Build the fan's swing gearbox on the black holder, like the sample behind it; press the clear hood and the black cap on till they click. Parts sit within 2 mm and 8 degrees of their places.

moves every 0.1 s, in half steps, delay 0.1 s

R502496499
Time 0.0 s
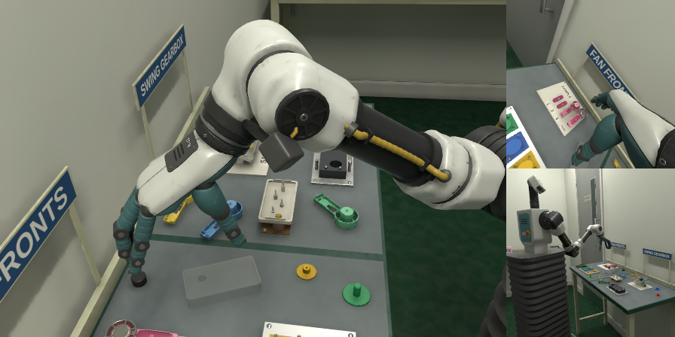C537 R478598343500600500403500474096t515488623i521606624m504606625r487607622l472604602e570587357

hold
Ri501500500r500489501l500498501
Ri502500500m501500500r500458494l502476507
Rm502500500r502436467l506446496
Rm502500500r503448447l507438468
Ri501500500r502475456l504462454
Rl502488462
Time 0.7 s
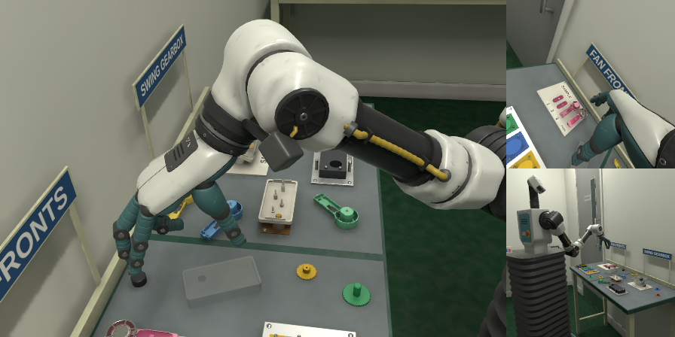C537 R478598343500600500403500474096t515488623i523606624m506606625r489543592l477551598e570587357

Rl500500483
Rr500501495l501500495
Rl500500498 B497498499
B491492495
B482484490
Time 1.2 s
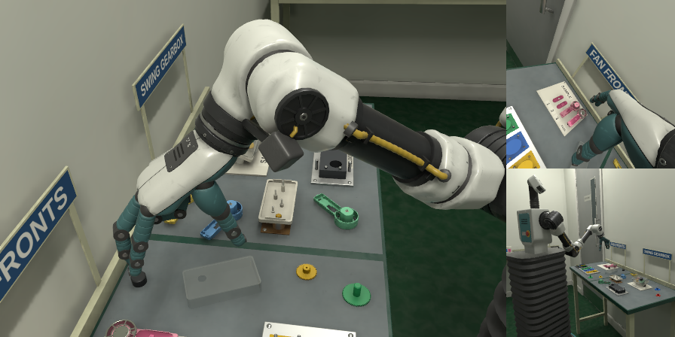C537 R478598343501600500403500474096t515488623i524605624m506606625r490540567l479539560e570587357

B474477485
B469472483
B466470481
B467471482
B472475484
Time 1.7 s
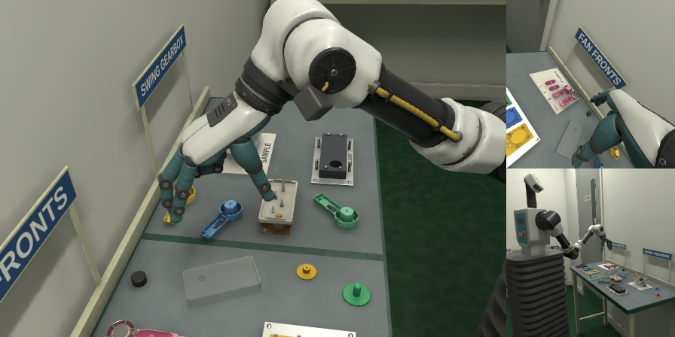C537 R488598366500600500402500479096t515488623i524605624m506606625r490540566l478539560e580587374

B479481488
B487488492
hold
hold
hold
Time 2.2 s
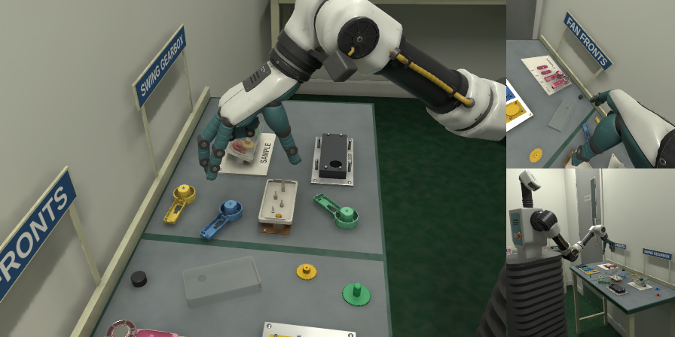C537 R497597382500600500401500483096t515488623i524605624m506606625r490540566l478539560e588586387

hold
hold
hold
hold
hold
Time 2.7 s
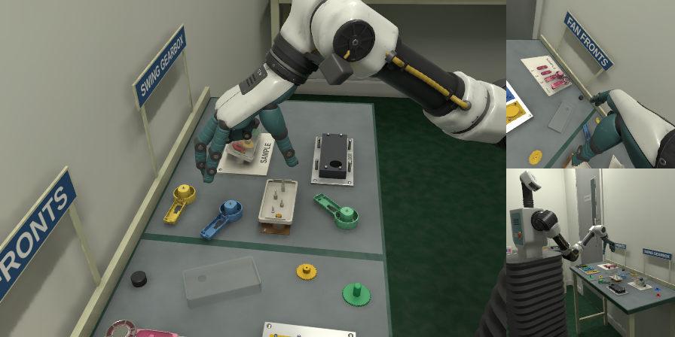C537 R496598381500600500401500483096t515488623i524605624m506606625r490540566l478539560e588587387

hold
hold
hold
R507504511498504499500t500509501i500488501m500491500
R513516527496510499500t500512501i500485501m500488500
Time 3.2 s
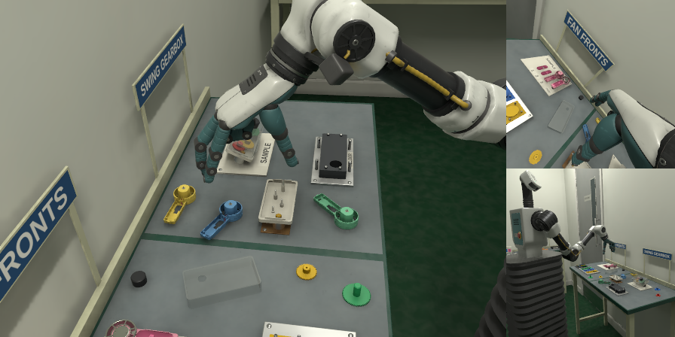C537 R496598381500600500401500483096t515488623i524605624m506606625r490540566l478539560e588587387

R519534549494514500500t500513501i500487500m500488500
R524546566492518500500t500505500i500496500m500495500
R529558579492520500500t500505500i500499500m500495500
R532562582492522500500t500505500i500497500m500498500
R531566584491522502500t500516500i500492500m500493499r500500498l501501498
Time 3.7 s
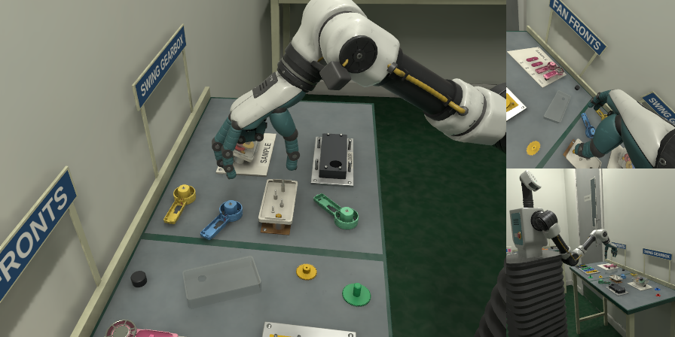C537 R499605391501600495400500493076t515501624i524590625m506594625r490540566l478539560e594594397

R531568580489522501500t500506500i500497500m500497500r500500499l501500500
R528572569489520501500t500497500i500503500m500499500
R523574555491520502500r500500501
R515566534496516501500
R508550515498510501500
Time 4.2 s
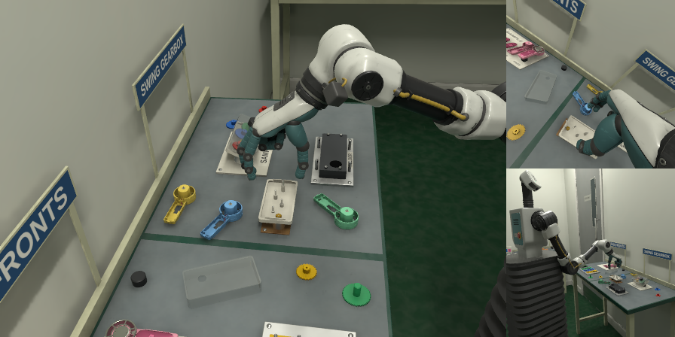C537 R506624411498599486401500512068t515506625i524589625m506589625r490540566l479539559e606603415

R503526503498504501500
hold
hold
R501496498
hold
R501504498
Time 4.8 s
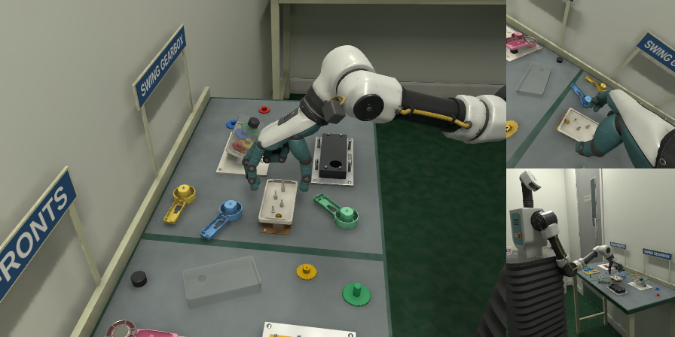C537 R507631413497599484401500516070t515504624i524590625m506589625r490540566l479539560e610604417

R500516500
R498530499500502500500
R498540499
R500538500
R502530499
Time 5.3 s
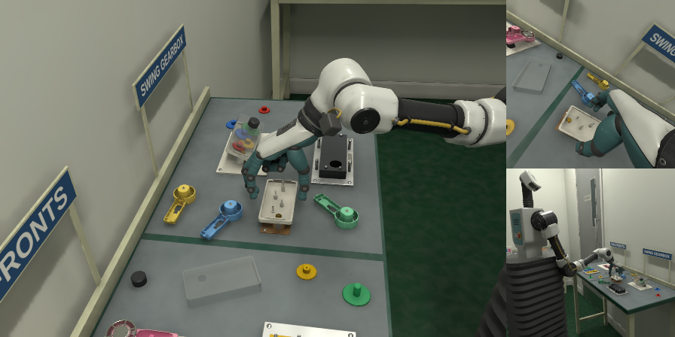C537 R506637413497599484401500517070t515504624i524590625m506589625r490540566l479539560e610604417

R502516499
R501506498
R501500498
hold
Rt500511500i500489500m500489500
Rt500504500i500498500m500498500r500500499
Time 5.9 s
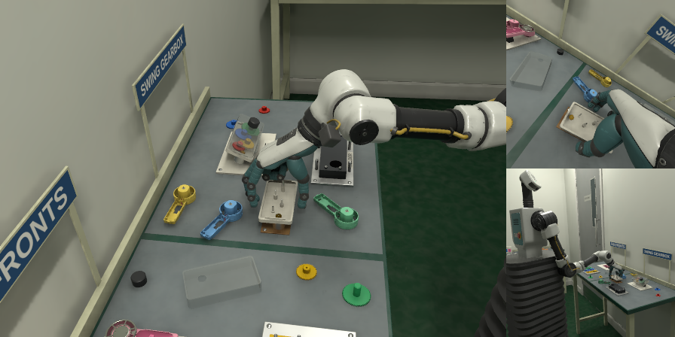C537 R506642413497599484402500517070t515504624i524590625m506589625r490540566l479539560e611605417

Rt500503500i500497500m500497500r500501500
Ri500499500m500499500
Rt500507500i500495500m500495500r500500499l500500499
Rt501513499i500492500m500492499r500500497l500500497
Rt500499500i500499500m500499500r500499500l500500501
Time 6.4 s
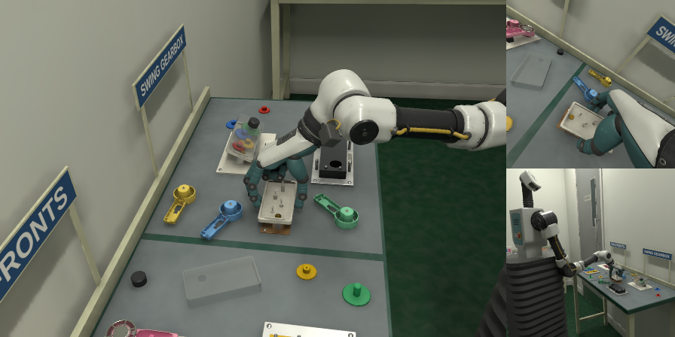C537 R506642413497599484402500517058t515510625i524583625m506583625r490540566l479539559e611605417

Rt500504500i500497500m500497500r500501500l500500501
Rt500511499i499495499m500494499r500501498l500501499
Rt501517498i499493499m500493498r500500497l501500497
Rr500500497l501501497
Rt501517498i500491500m500491499r500500497l501501498
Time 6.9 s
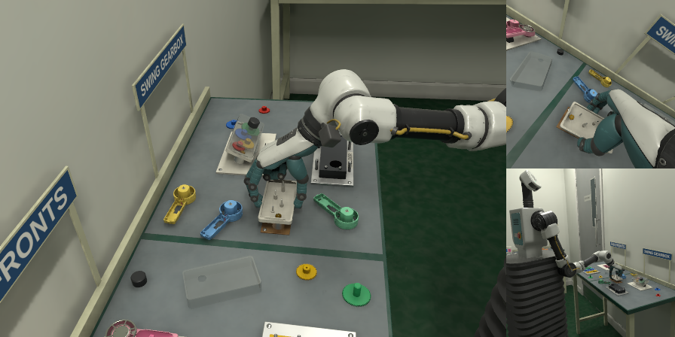C537 R506642413497599484402500517055t515512624i523582625m506582625r490540563l479539557e611605417

Rm500491499l500500498
Rr500500497l500500498
Ri499491499l500500498
Rr500501497l500501498
hold
R502496499r500501498l500501498
R503494497
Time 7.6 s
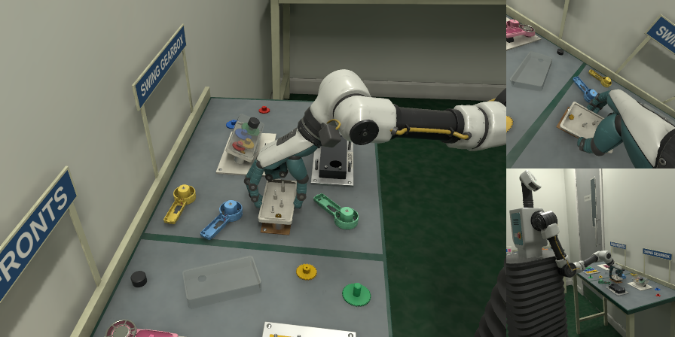C537 R506642413497599484402500517054t515512624i524581625m506581625r490541558l478541553e611605417

Rr499501499l500501498
hold
R502496499
hold
R502492499
R502472499
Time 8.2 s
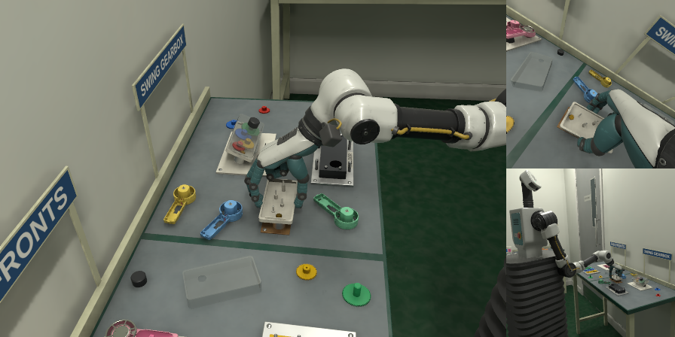C537 R506641413497599484402500517054t515512624i524581625m506581625r490542556l478542551e611605417

R505448504
R525438528
R549446558
R571466584
R580480595
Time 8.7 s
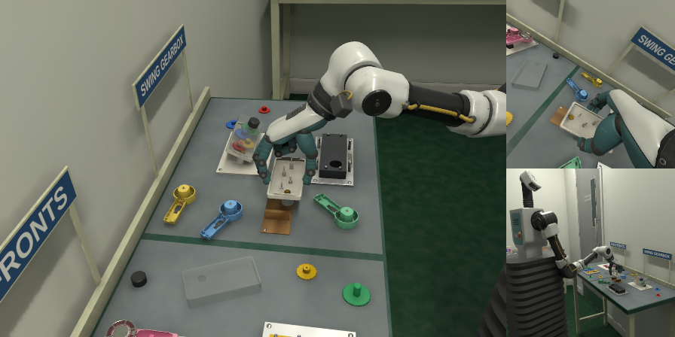C537 R512631420497599485402500517054t515512624i524581625m506581625r490542556l478542551e613605423

R584490596
R582494595
R579496592
R573502584
R555510560
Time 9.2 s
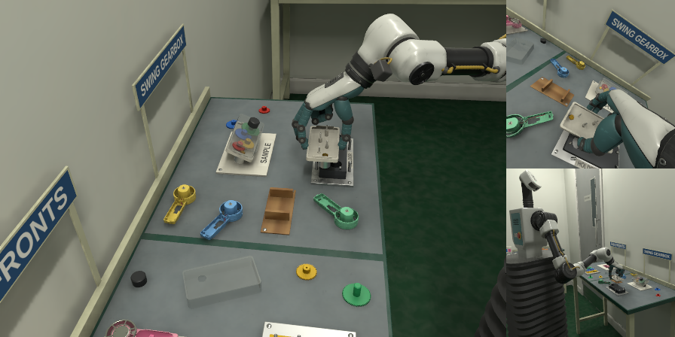C537 R531630443497599484402499517054t515512624i524581625m506581625r490542556l478542551e633596460

R535520537
R514516517
R505508506
hold
hold
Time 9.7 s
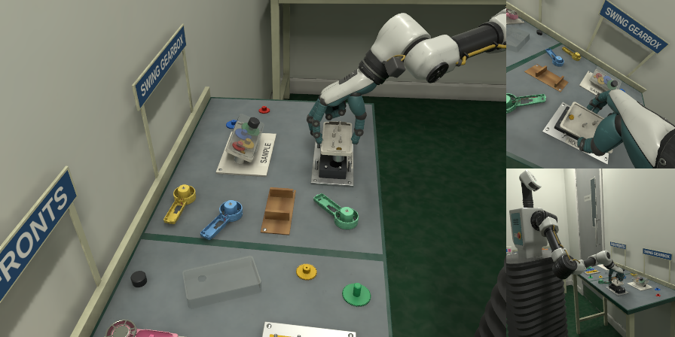C537 R538633451497599484401500517054t515512624i524581625m506581625r490542556l478542551e641582477

hold
hold
R499498498
R497498497
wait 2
R499498498
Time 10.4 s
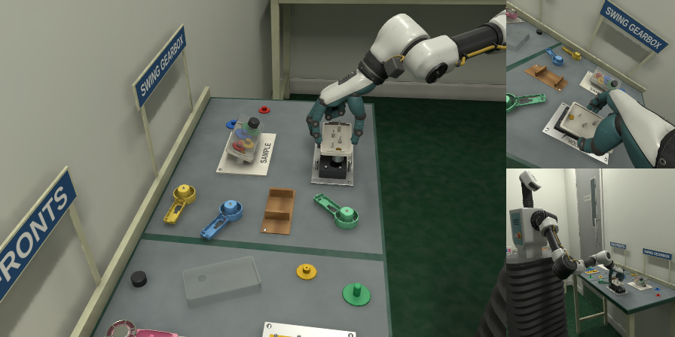C537 R537633451497599484401500517054t515512624i524581625m506581625r490542556l478542551e641582476

hold
hold
R498500499
R496504501
R496510501
R498516499
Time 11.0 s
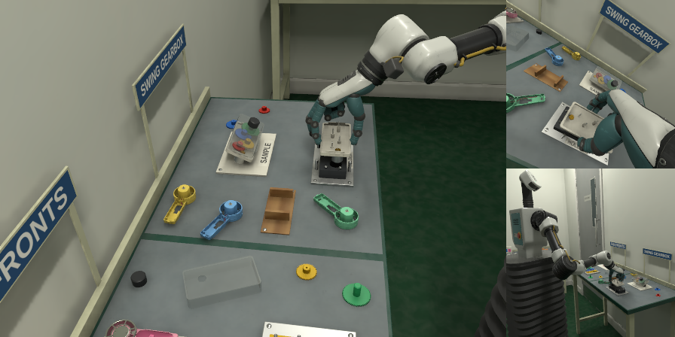C537 R537633451497599484401500517054t515512624i524581625m506581625r490542556l478542551e641583476

R500520500
R501520498
R501518498t501517498i500491499m500490498r500501499
R499516498t499491501i501505501m500505501r500498507l501498506
R499512498
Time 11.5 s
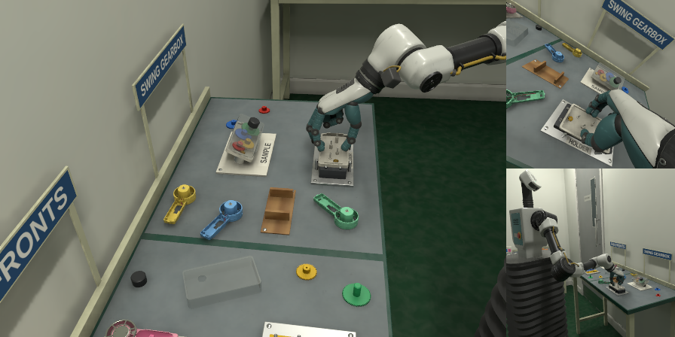C537 R537638451497599484401500517030t516527623i523573625m506572624r490542556l478542551e641587472

R501510498i500508501m500510503
R498498499500500500500t499488501i501510501m500511503r500500502
Rt499486502i501511501m501513504r500500502l500500502
Rt499485501m501513503
Rt499487501i500500499m501511502r500500502l500500502
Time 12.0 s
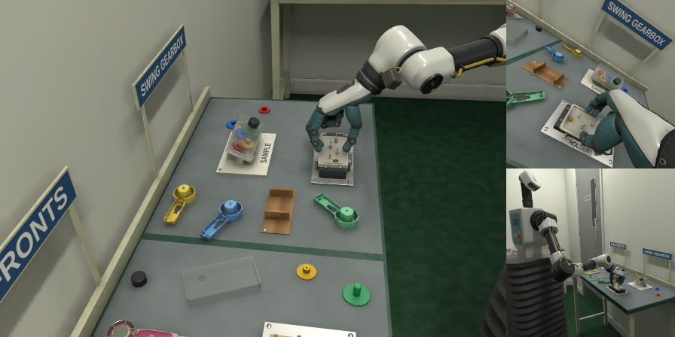C537 R536638451495599485401498517043t515520624i524580626m506576624r490540564l479540557e641587472

Rt500495500i500497500m500499500
R501498496t500490500i500505500m500503499r500500501
Rt501496500l501499501
Rt500498500m500503499
Rt500502500
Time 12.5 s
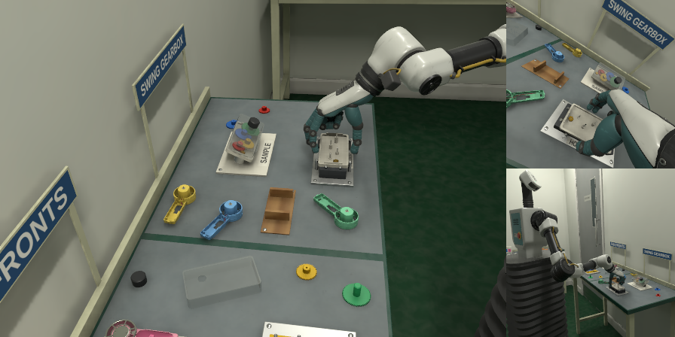C537 R537639451496599484401499517067t515504625i524585626m507587626r490540566l478539559e642587471

hold
R499496498
R499490498
R501474498
R501458498
R501452498
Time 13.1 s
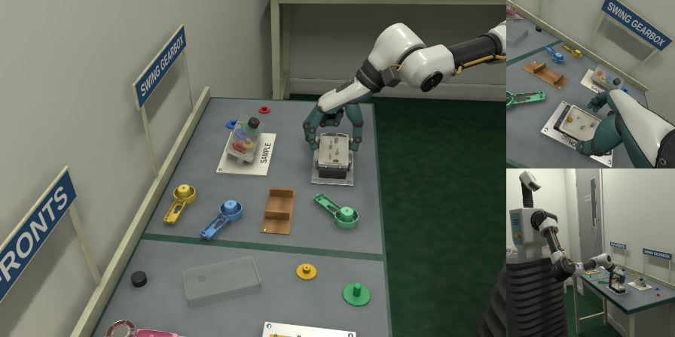C537 R537636451496599484401499517066t515506625i524587626m507587625r490540566l479539560e641586472

R499458498
R499474498
hold
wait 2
Ri499502500m499499500
Rt500496500i497507500m498485495
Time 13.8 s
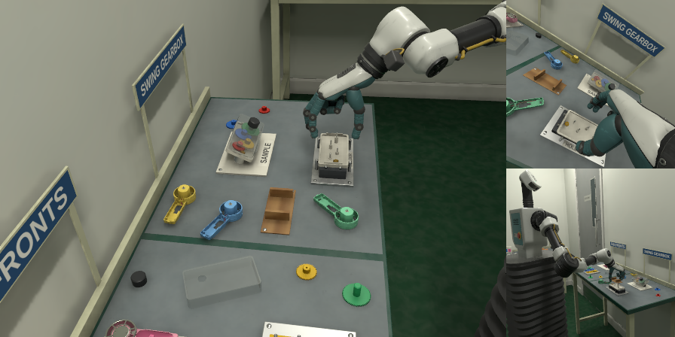C537 R537630451496599484401499517066t515506625i524587626m507587625r490540566l479539560e640579479

Rt500489500i494513500m498469480
Rt500484499i493515499m500460459
Rt500486498i494511498m501472456
hold
hold
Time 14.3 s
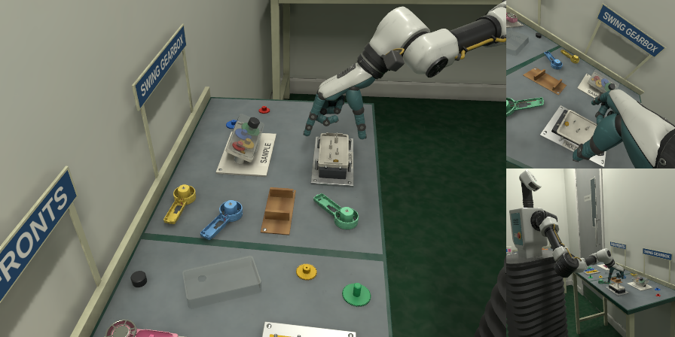C537 R537630451496599484401499517069t515491624i516604624m505546587r490540566l479539560e640579479

hold
Rt500502501i500499500m500500499
R498496499498502499500t500517502i500489502
R497494503498506499500t500516501i500486501
R494494513496510501500i500485501
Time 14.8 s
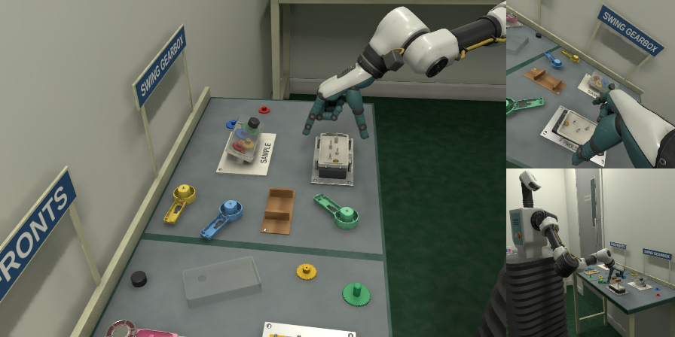C537 R536630451496599484402499517067t515491624i515602625m506543575r490540566l479539560e640579479

R489494522496514501500i500488500
R484494533493518502500i500488500
R479494542491520502500t500501498i500488500
R477496549491520503500t500509500i500488500
R475498555491522503500t500512500i500488500
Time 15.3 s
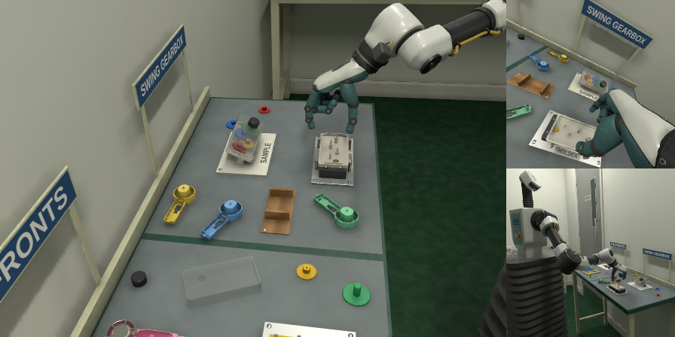C537 R534629456494598481404499528043t515505624i515582625m506543575r490540566l479539560e638574484

R475498555491522503500t500511500i500488500
R473498555491524503500t500510500i500495500
R474498553490522505500t500510500i500494500
R474498553492522506500t500510500
R475498555492522506500t500501500i500497500
